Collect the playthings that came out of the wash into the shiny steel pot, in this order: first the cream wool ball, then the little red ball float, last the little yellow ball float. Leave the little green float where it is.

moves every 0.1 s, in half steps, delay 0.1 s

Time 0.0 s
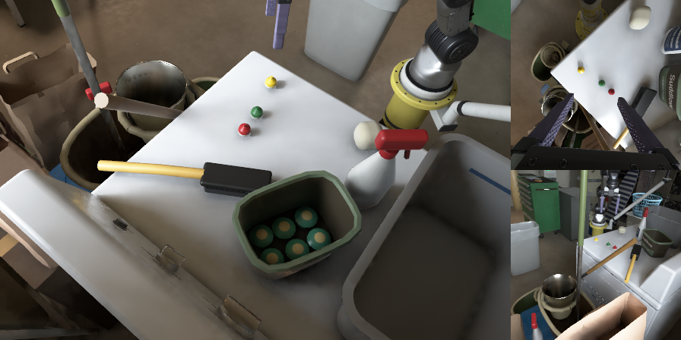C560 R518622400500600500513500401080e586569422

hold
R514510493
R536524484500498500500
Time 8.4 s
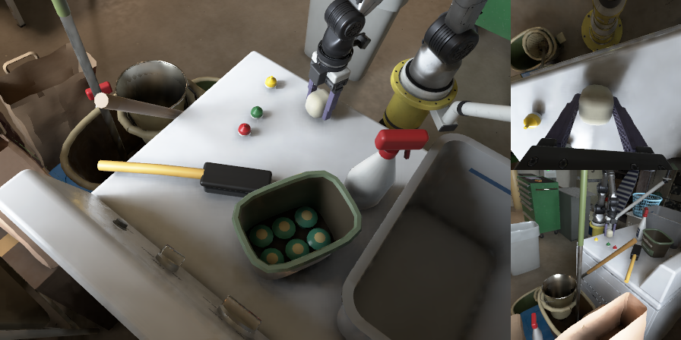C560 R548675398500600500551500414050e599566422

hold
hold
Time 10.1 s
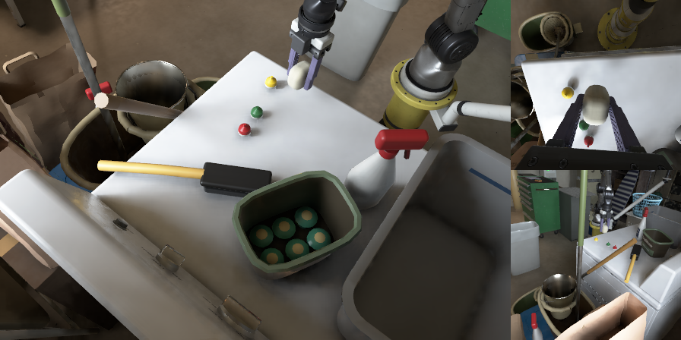C560 R534661408496600500571503430042e599565427

R432482541506466507500
R429488542506466507500
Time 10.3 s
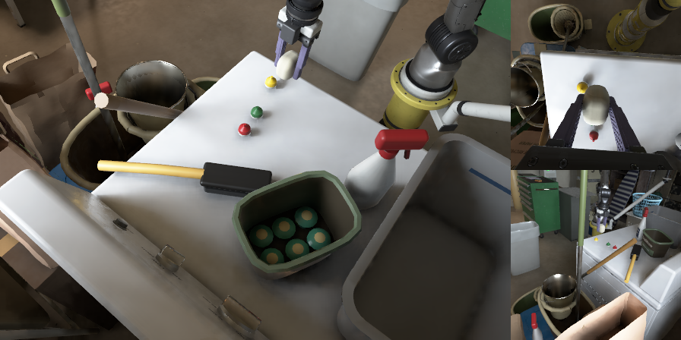C560 R525658413492600500582507443042e594566428

R428494541505466509500
R427500538505466509500
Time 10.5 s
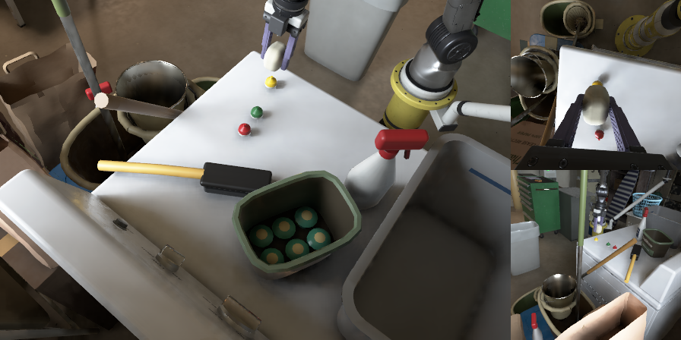C560 R517657418490599501588510454042e589568429

R426506536506466507500
R426512536506468507500
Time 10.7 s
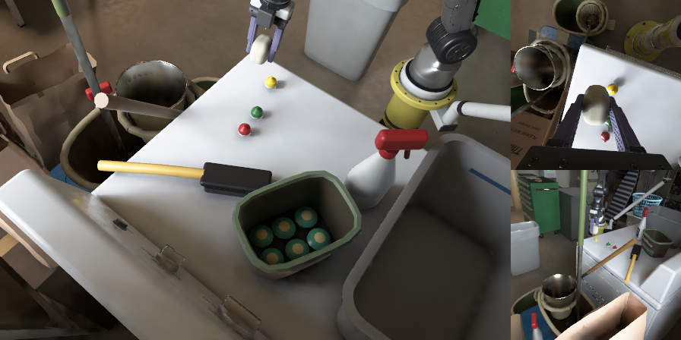C560 R511657421487599501592512463042e587569430

R428516535507468508500
R427522532507466508500
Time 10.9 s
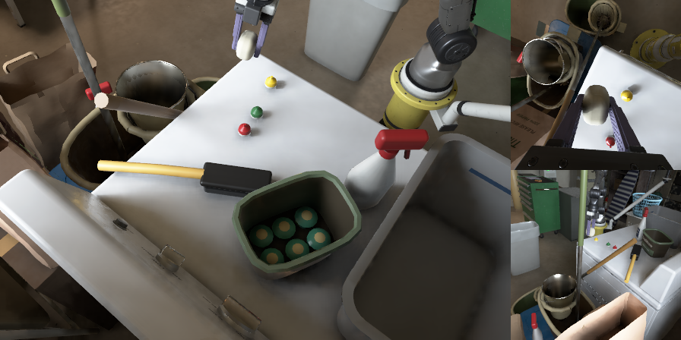C560 R503658425485599501596515475042e581572431

R428528530507466508500
R431532529507466508500
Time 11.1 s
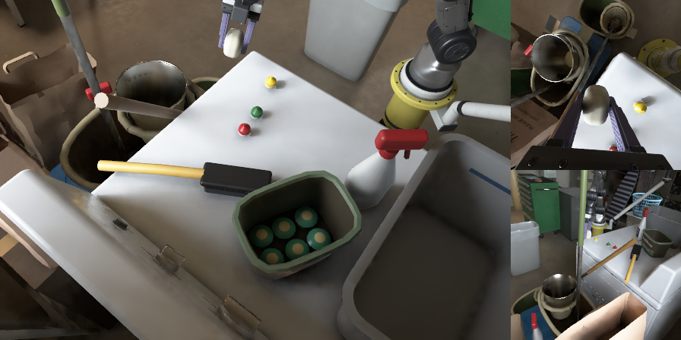C560 R493661430482598502598518491042e572578433

R432536527507466508500
R432540523508468506500
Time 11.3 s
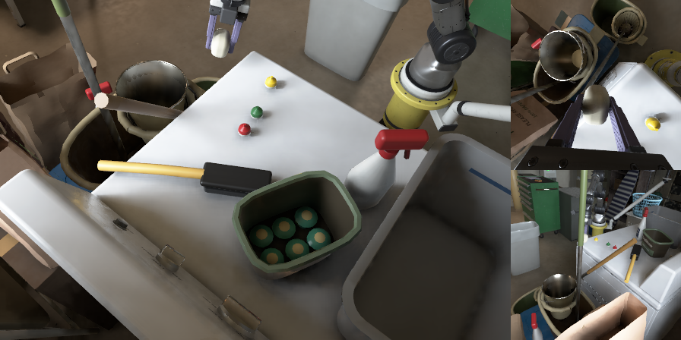C560 R488664432480598502598520501042e569580433

R434544522508468506500
R437546521510466507500
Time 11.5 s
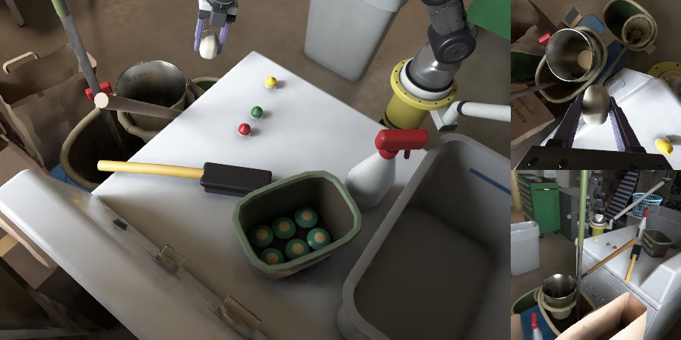C560 R480669435477597502597522514042e563585434

R438550519510466507500
R440554516510468507500
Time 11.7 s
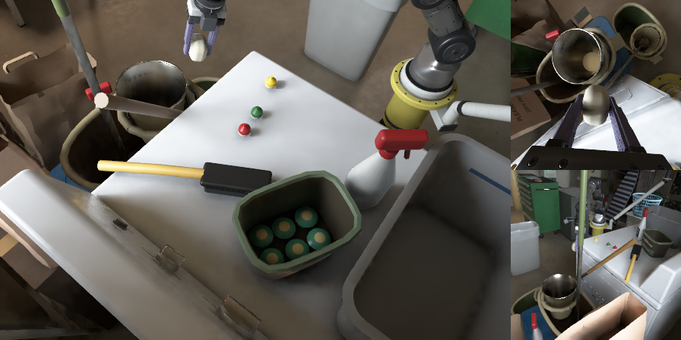C560 R473674437475597503593523527042e558590435

R442556515510468507500
R445558514510468507500
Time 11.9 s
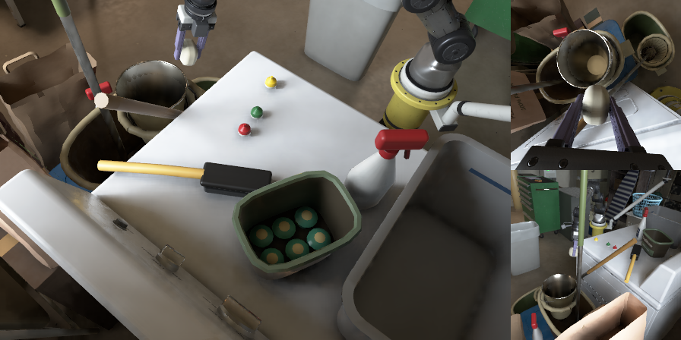C560 R466680439473596503589524539042e553597436

R447560515512468508500
R448562511512468508500
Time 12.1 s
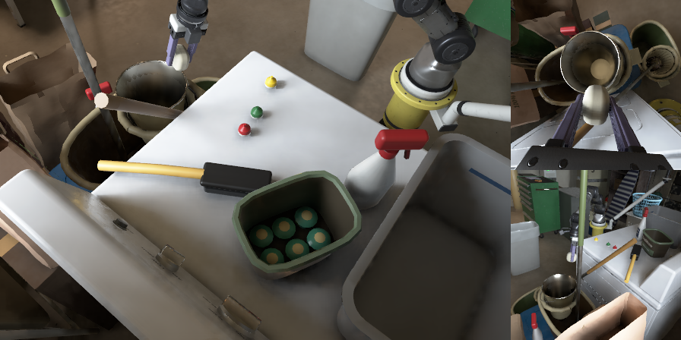C560 R459688441469595503581524554042e546607437

R452564508512468508500
R455564507513468506500
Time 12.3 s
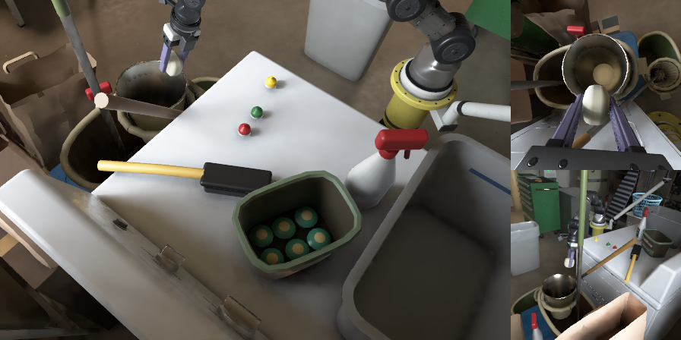C560 R453695442467594504573523564042e542614438

R460562505513470506500
R469554505511476505500
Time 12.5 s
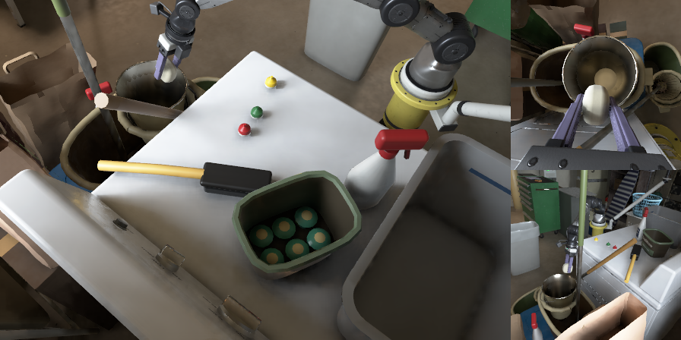C560 R448702443464593504564521574042e539622438

R483532503505486503500
R493510501
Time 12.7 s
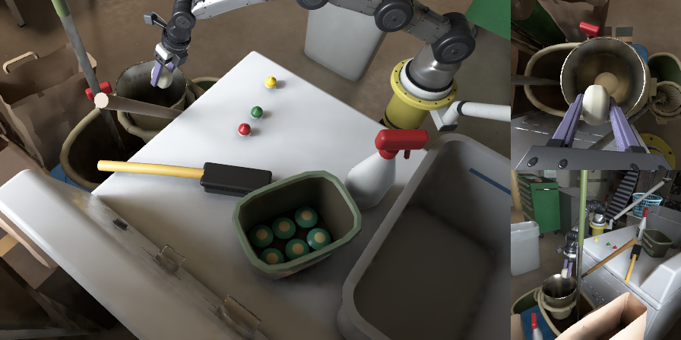C560 R446706443463593504559520579042e538625438

hold
hold
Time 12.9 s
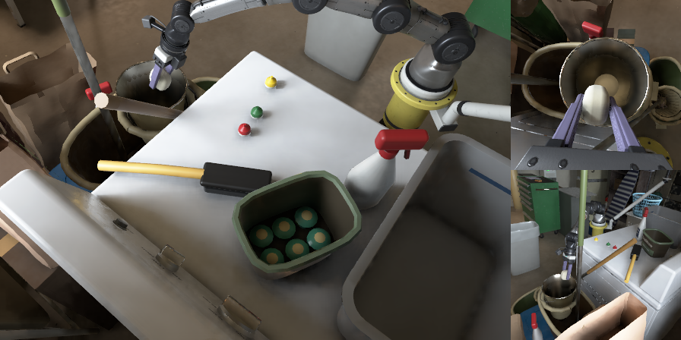C560 R445708443462593504557520580042e538627438

R496530503
R491560505500498500500
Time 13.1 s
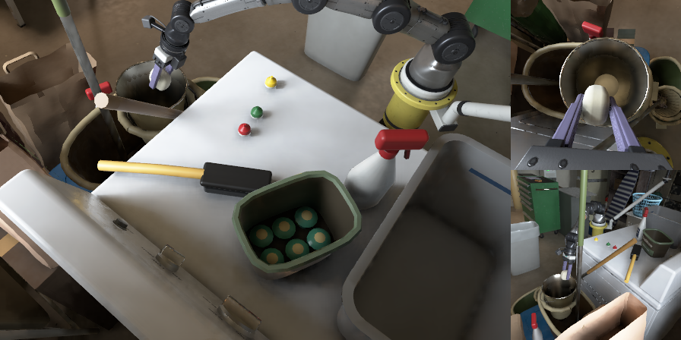C560 R445708443462593504557520580042e537628438

R489584508
R486586511501498503500
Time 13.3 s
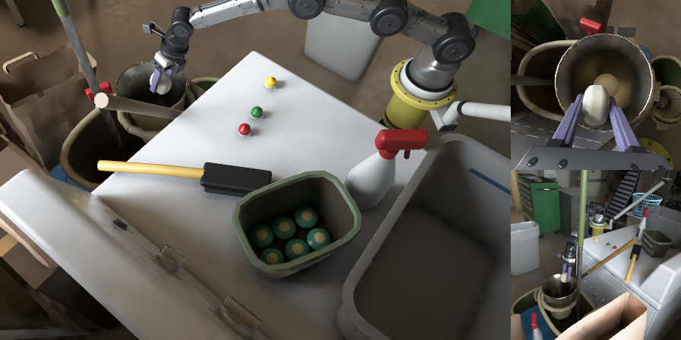C560 R444714444463593504557519580042e536632439

R487584509
R488570507
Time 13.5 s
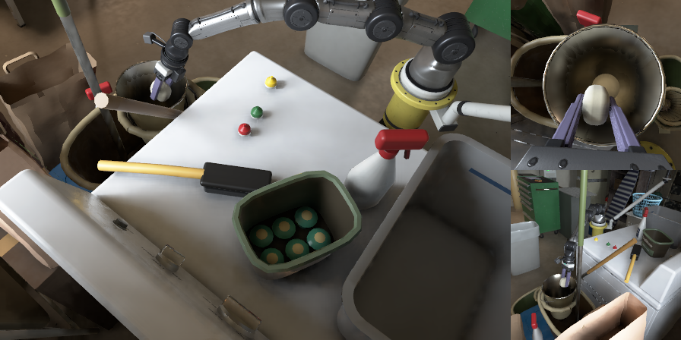C560 R443724445462593504556519581042e535641439

R490554506
R494540504500500500534
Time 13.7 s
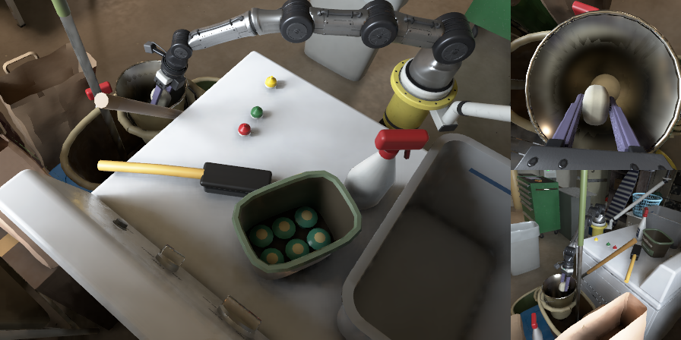C560 R441732446462592504556519581042e534650440

R496522503
hold
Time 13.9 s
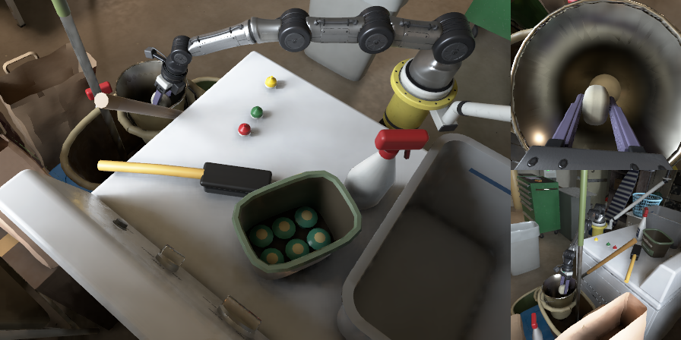C560 R441737446462592504556519581052e534658440

hold
hold
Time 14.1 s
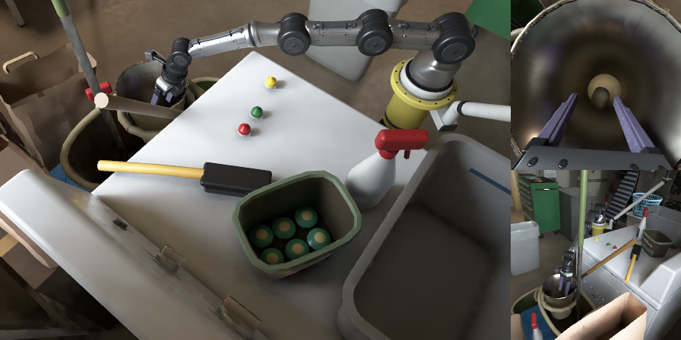C560 R441737446462592504556519581076e534658440

hold
hold
